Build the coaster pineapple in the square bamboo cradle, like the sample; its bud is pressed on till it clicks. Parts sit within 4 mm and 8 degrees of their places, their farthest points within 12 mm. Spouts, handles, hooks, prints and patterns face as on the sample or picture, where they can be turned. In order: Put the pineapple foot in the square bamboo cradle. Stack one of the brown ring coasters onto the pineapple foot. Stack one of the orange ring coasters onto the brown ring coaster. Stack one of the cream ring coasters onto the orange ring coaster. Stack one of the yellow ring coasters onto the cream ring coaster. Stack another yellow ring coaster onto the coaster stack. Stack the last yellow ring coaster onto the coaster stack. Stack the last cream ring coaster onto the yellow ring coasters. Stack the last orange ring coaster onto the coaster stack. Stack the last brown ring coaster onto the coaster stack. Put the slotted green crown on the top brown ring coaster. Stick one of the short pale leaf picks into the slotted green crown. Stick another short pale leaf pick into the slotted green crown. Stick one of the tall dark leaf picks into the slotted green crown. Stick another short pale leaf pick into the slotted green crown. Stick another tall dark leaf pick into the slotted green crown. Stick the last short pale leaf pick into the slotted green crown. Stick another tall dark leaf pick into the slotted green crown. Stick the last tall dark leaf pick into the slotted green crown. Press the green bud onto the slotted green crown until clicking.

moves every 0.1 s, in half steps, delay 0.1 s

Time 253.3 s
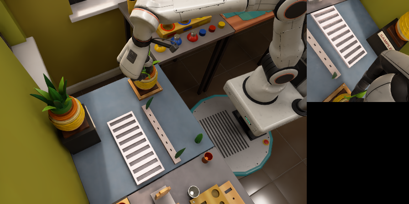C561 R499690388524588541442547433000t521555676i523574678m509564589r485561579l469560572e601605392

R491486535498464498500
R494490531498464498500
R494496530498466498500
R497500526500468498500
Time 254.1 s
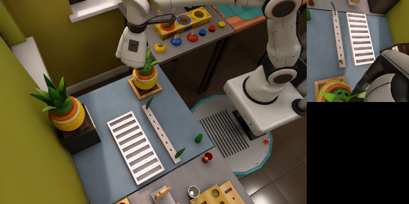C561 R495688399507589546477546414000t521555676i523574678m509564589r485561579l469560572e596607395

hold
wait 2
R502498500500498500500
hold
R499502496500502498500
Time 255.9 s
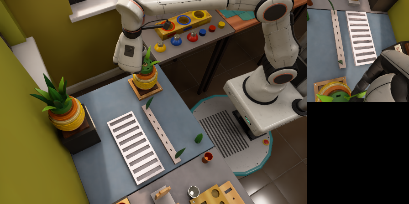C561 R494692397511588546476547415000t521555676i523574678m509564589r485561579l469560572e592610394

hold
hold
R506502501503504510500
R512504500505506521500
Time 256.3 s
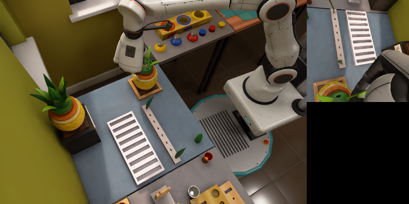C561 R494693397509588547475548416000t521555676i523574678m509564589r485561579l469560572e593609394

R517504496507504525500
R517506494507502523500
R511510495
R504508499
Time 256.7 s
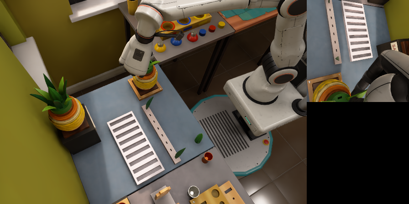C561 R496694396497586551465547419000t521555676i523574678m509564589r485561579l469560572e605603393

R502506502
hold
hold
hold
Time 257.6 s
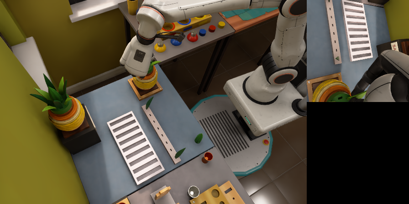C561 R496695396497586551465547419000t521553676i523575679m509564589r485561579l469560572e606603393

R502498498t500498500i499503500
R499490492t500491500i498514500m500497504r500498505l501497503
R498482486t501486500i498519501m500499505l500498504
R496476481t501485500i499517499m500499510r500497509l501498507
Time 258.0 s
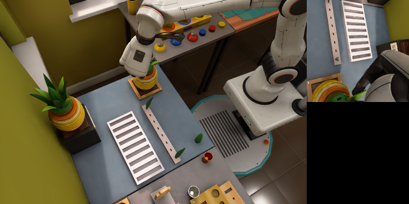C561 R496694395497586551465547419006t521546676i522584679m509562592r485560582l469558574e606603393

R493474475t500491500m500500507r500499506l501499505
R492468469t500498500i500503499r500500505l501500502
R490464466500504502500m499500503r500500503l500500502
R494472471500516502500m499500503r500500503l500500502
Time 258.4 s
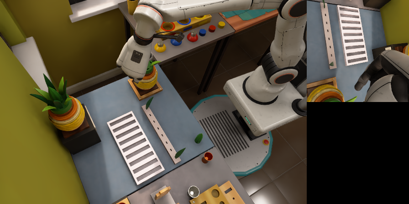C561 R494688390497586551465547419023t522535676i522597678m509562600r486558590l469557580e605603391

R495482477498528500500m500500503r500500503l500500502
R498492486498534500500m500500503r500499502l501500502
R501496490498536500500m500500503l501500502
R501498492498538500500
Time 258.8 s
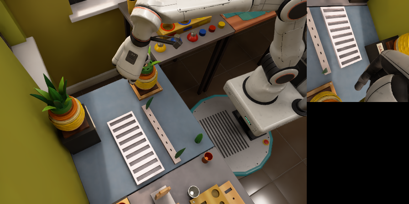C561 R493685385508586550448546428022t522536676i522597678m509562604r486557593l469556583e603604390

R501498494498538502500l501499501
R501498494498538502500
R503498494498538502500l500499501
R501498492498538502500l500500501
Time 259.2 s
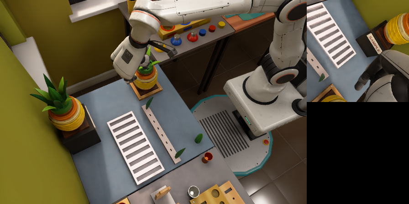C561 R493685383523587543427544448022t522536676i522597678m509562605r486557594l470555584e602604389

R503498492498536502500
R503498494498536500500
R503498494500538500500
R501498494500538502500
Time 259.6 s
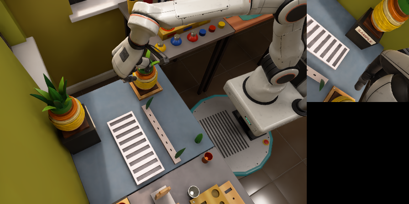C561 R494685381533588534415544471022t522536676i522597678m509562605r486557594l470556585e601605388

R503498494498538502500
R505498495498538502500
R505498495500538502500
R507498495500538502500
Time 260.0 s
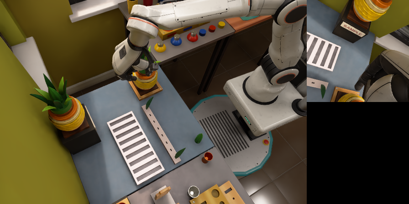C561 R495685379540589522409542496022t522536676i522597678m509562605r486557594l470556585e600605387

R507498495500536502500
R507498495500536502500
R507498495500538502500
R507498495500538502500
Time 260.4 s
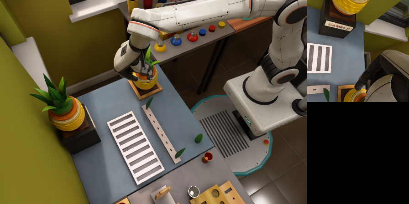C561 R496685377543590511410540519022t522536676i522597678m509562605r486557594l470556585e600605387

R507498495500536502500
R509498495500536502500
R509498495500538502500
R511498493500538502500
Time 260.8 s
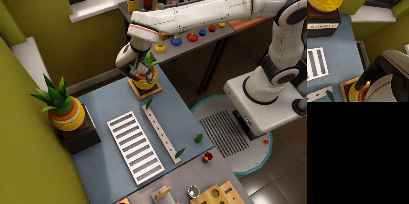C561 R497685375541591496420538547022t522536676i522597678m509562605r486557594l470556585e600605386

R511498495500538502500
R511498495500538500500
R511498495500538500500
R511498493500536502500
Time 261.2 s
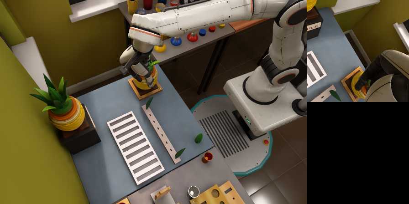C561 R499685373538591485435537566022t522536676i522597678m509562605r486557594l470556585e601605385

R513498494502536502500
R513498494502538500500
R511498493500538500500
R511498493500536500500
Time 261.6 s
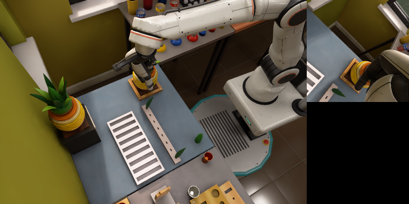C561 R500685371530592476456536582022t522536676i522597678m509562605r486557594l470556585e601605385

R513498494502536500500
R513500494502538502500
R513500494502538502500
R513500494502536500500
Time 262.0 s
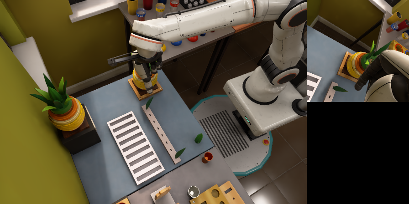C561 R502685369520593469480535592022t522536676i522597678m509562605r486557594l470556585e601605384

R513504494502536500500
R513508496500538500500
R512510500500538500500
R512512502502538500500
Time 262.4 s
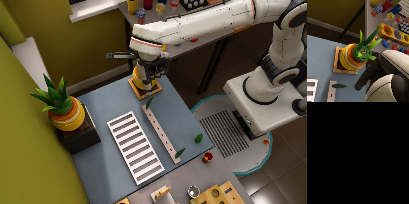C561 R504687367509594466507534594022t522536676i522597678m509562605r486557594l470556585e600606383

R514516504502536500500
R514520504502538500500
R513524506502538500500
R513528508502538500500
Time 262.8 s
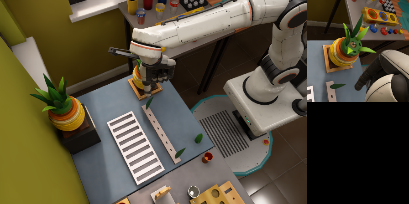C561 R505691367498594466534532588022t522536676i522597678m509562605r486557594l470556585e600606383

R513530510502536500500
R513532512502536498500
R513536512502538498500
R512540514502538500500
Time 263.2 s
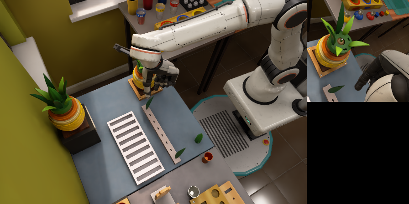C561 R508699370488595471560531574022t522536676i522597678m509562605r486557594l470556585e598607384

R510540515502538500500
R512540516502538498500
R512540514502538498500
R512536514502534500500
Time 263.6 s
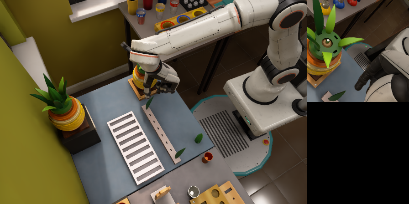C561 R509708373480595478579529554022t522536676i522597678m509562605r486557594l470556585e596608385

R510532513500530500500
R509524509500522500500
R505514505500514500500
R502504502500506500500
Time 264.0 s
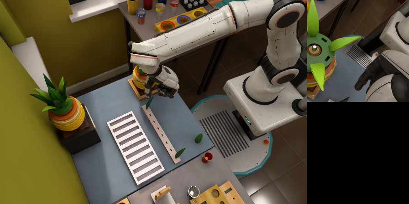C561 R511714375476595482587529540022t522536676i522597678m509562605r486557594l470556585e595608385

hold
hold
hold
R500506502
R498516504t500502500
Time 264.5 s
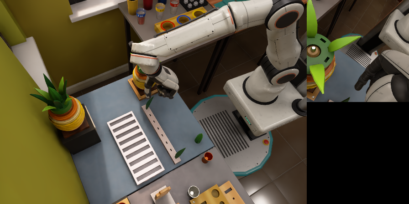C561 R510715375476595482588529539022t522536676i522597678m509562605r486557594l470556585e594608386

R494524503t500504500i500497500
R490528501
R488528496t499503500i499496500
R489526495500500500500t499503500i499496500
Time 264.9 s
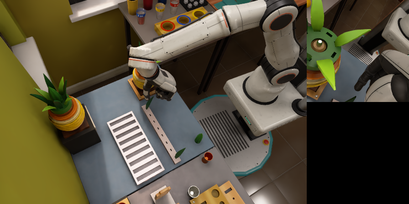C561 R508720376477596482588529539017t522540676i522595678m509562605r486557594l470556585e591610385

R489524495t500503500i500496500
R489524495t500503500i500495500
R493520495t500503500i500496500
R495514495t500503500i500495500
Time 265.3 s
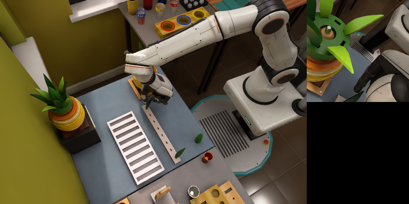C561 R506726374477596483588528539011t521544676i522590678m509562605r486557594l470556585e587613384

R496506498t500503500i500495500
Rt500503500i500495500
Rt500503500i501495500
Rt500503500i501495500
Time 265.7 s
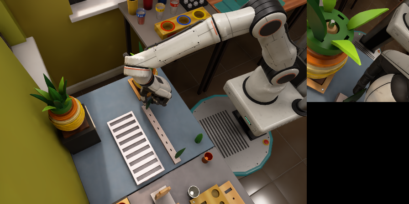C561 R505728374477596482588528539004t521547676i522584678m509562605r486557594l470556585e585614384

Rt500503500i501495500
Rt500504500i500495500
Ri500495500
Rt500504500i501495500
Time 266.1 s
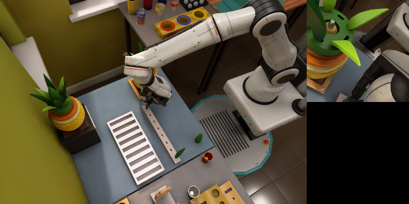C561 R505728374477596482588529539000t522552676i523578678m509562605r486557594l470556585e586614384

Rt500504500
Rt500501500
Rt500505498i501493497m500500498r500500498l501500498
Rt501510496i502488495m500500495r500500496l501501496
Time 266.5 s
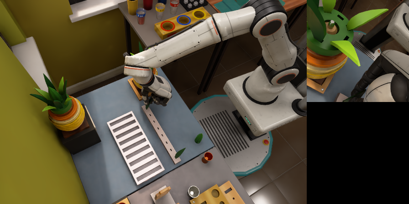C561 R505728374477596482588529539000t522553677i524574679m509562605r486557593l470556584e586614384

Rt501512496i502488495r500500496
Rm500500495r500500496l501501496
Rm500500496r500500496l501501497
R502490502m500500496r500501496l501501497
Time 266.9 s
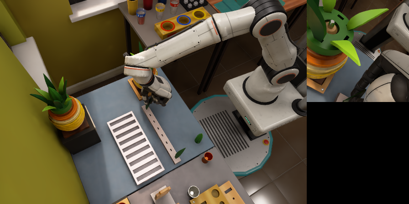C561 R505728374477596482588529539000t522554676i524574678m509562599r486557588l470557579e586614384

R504482502m500500496r500501496l500501497
R504476502m500500496r500501496l500501497
R503472504m500500496r500501496l500501497
R504460513m500501496r500501497l500501497
